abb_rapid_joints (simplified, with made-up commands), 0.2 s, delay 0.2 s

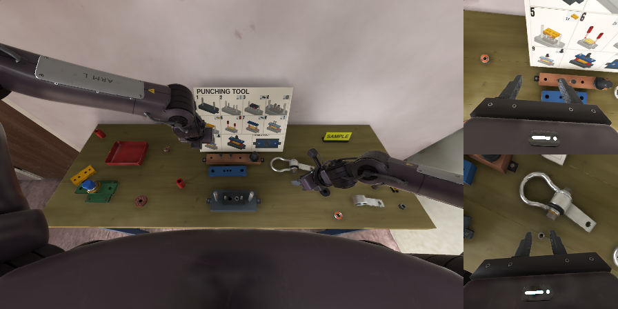R joints 92 84 -126 124 -38 -19 -92, 388 -284 47, 32 18 -93, 50 -87 0, 37. L joints 116 29 -128 115 -55 -14 -9, 508 119 154, 42 0 -91, -1 -100 -1, 77. Torso joints 775. Base. Head 0 57. Camera 125 -2 652, 54 0 -84, 0 -100 0
T_ROB_R: MoveAbsJ [92.4,83.7,-126.2,124.5,-37.8,-19.3,-91.5], v10, fine, tool0;
T_ROB_R: g_MoveTo 37.1;
T_ROB_L: MoveAbsJ [115.8,28.5,-128.3,114.6,-54.6,-14.2,-9.3], v10, fine, tool0;
T_ROB_L: g_MoveTo 77.2;
Set_torso [774.6];
Set_base [0.0,0.0,0.0];
Set_head [0.0,57.0];

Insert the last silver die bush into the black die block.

T_ROB_R: MoveAbsJ [82.8,81.7,-121.4,121.7,-32.9,-20.5,-93.7], v200, fine, tool0;
Set_base [0.0,0.1,0.0];
Set_head [0.1,56.9];
